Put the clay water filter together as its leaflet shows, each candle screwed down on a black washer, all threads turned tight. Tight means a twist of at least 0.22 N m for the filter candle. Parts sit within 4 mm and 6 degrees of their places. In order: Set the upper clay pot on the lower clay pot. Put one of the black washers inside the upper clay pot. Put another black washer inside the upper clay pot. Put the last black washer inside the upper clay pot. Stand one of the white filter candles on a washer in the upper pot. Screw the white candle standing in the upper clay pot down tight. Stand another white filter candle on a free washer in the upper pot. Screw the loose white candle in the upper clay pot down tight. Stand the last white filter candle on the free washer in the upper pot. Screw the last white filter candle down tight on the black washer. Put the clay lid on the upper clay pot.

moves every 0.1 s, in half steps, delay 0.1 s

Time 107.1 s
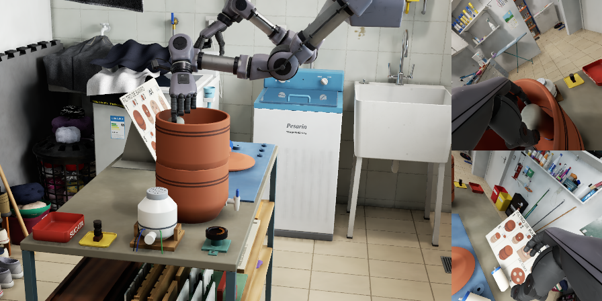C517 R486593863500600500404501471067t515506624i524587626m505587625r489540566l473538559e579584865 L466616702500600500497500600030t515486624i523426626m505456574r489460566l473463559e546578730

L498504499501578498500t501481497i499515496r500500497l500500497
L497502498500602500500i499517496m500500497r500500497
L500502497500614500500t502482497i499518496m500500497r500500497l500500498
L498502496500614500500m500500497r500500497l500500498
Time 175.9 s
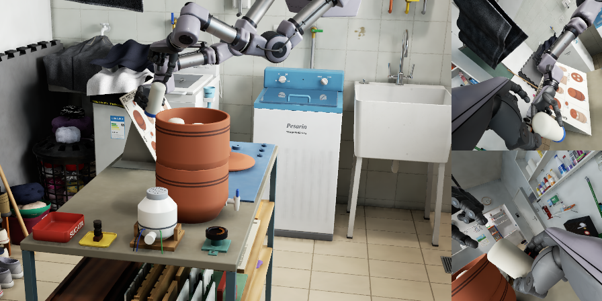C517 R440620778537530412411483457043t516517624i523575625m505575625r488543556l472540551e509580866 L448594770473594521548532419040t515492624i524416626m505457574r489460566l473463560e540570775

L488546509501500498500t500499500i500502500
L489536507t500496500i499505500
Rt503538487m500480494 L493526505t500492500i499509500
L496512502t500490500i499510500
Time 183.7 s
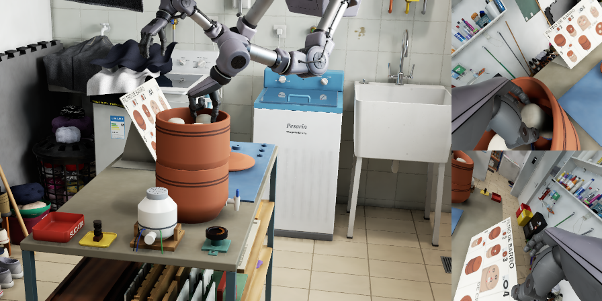C517 R431593873500600500429500430067t515506624i524588626m505588625r489540566l473537559e512584918 L484616710503600501587498451027t515484624i523428625m505455562r488457555l472460551e563575747

L498496503502586501500
L498494503502564501500
L499494502502536501500
L497494500
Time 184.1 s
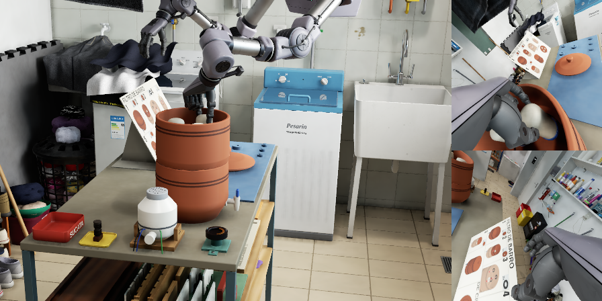C517 R431592873500600500429500430067t515506624i524588626m505588625r489540566l473537559e512584918 L484616711502600501556500417027t514483624i523427625m505455562r488457555l472460551e551562743

hold
hold
L500494500498500503500t505470492i498529490
L500492500499496504500t501489499i499510498
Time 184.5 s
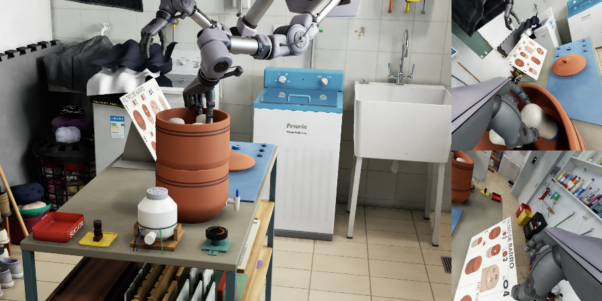C517 R431592873500600500429500430067t515506624i524588626m505588625r489540566l473537559e512584918 L484616711502600500555499416027t514483624i523427625m505455562r488457555l472460551e551562743

L501486498499476504500t500501500i500499500
L501480496499452502500
L502482497498422499500t501500500i500499500
L504492498501398498500
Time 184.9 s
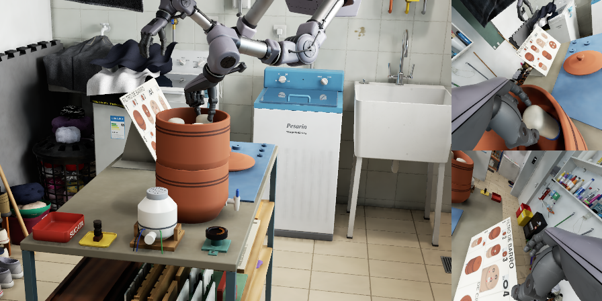C517 R431592873500600500429500430067t515506624i524588626m505588625r489540566l473537559e512584918 L484612710501600499579499439029t514485624i523426626m505455562r488457555l472460551e562572745

L506500499502384501500t500503500i500496500m500501505r500502504l500501503
L504502498499384502500t501504500i501493500m500501506r500503506l501502505
L503502500500386500500t501502500i501495500m500500506r500503507l501502506
L504502501500384500500i500498500m500500506r500501506l500501505
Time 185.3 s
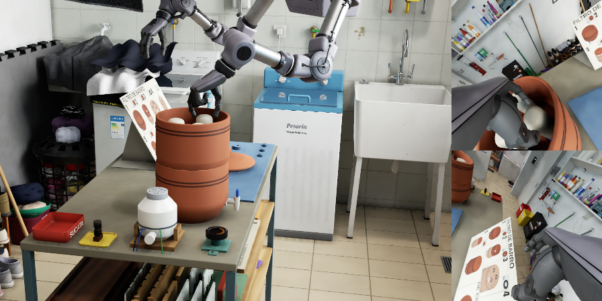C517 R431592873500600500429500430067t515506624i524588626m505588625r489540566l473537559e512584918 L485612710500600501598499520035t515488624i523420626m505456568r489460561l473462556e572586758

L504502501498384499500m500500505r500500504
L503504502497384498500m500501504l500500502
L502502504497382498500r500500501
L502502504497384498500m500500501r500500501
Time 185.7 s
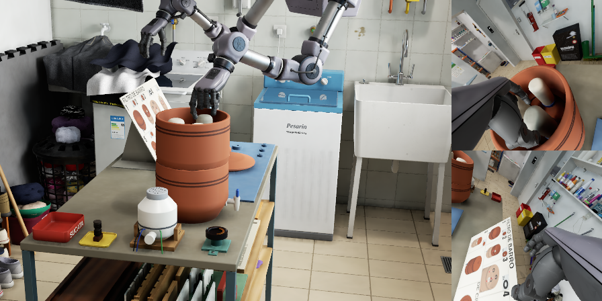C517 R431592873500600501429500430067t515506624i524588626m505588625r489540566l473537559e512584918 L486612710499600501549499587035t515488624i523420626m505457574r489460565l473463559e563588774

L502502504498386496500t500499500
L501502506500384497500
L499504504500382497500
L499506504498388496500
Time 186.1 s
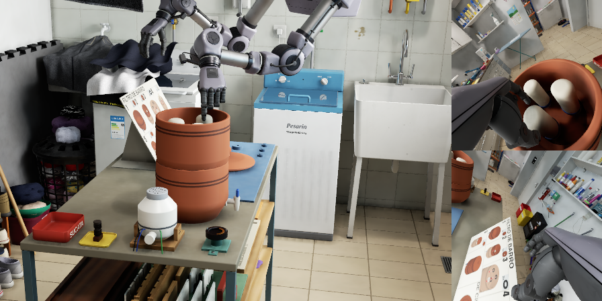C517 R431592873500600501429500430067t515506624i524588626m505588625r489540566l473537559e512584918 L486613711499600501467499594034t515487624i523420626m505456574r489460566l473463559e547578776

L500510503498406496500
L502514504500432497500t500499500i500502500
L503512502501464498500t500495500i500505500
L500506500
